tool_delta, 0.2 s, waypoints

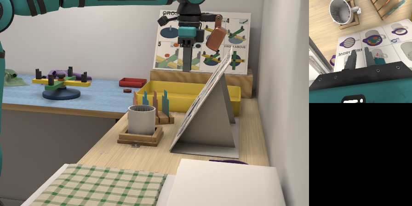R 104 200 1263, 0 100 -1, 21 1 98, 26. Camera 422, 1 24 97, 100 -3 0

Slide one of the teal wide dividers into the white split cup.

R524544514500500534500
